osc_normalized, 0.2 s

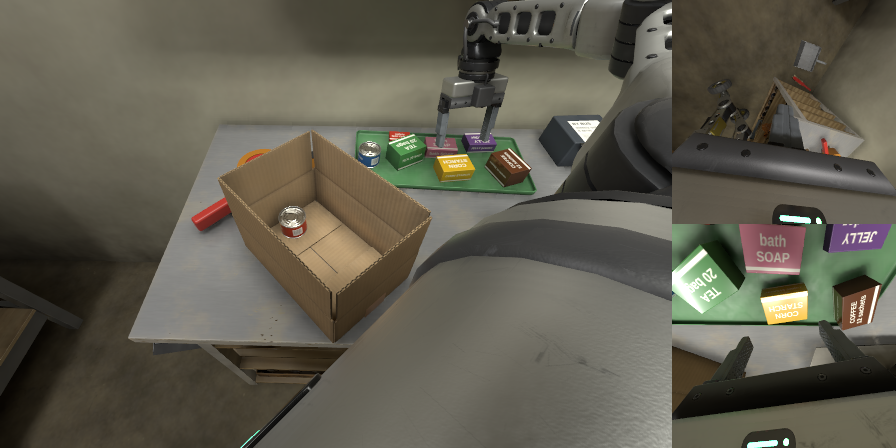R 305 -618 929, -23 14 -96, -52 -86 0, 93. L 388 351 1092, 22 -13 -97, 84 -48 26, 0. Base. Head -43 53. Camera 95 -51 1339, 44 -41 -80, -68 -73 0

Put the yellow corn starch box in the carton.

[-0.016, -0.054, -0.046, -0.001, -0.002, -0.118, -0.69, 0.000, 0.000, 0.000, 0.000, 0.000, 0.000, 0.99, 0.000, 0.000, 0.000, 0.000, 0.000]
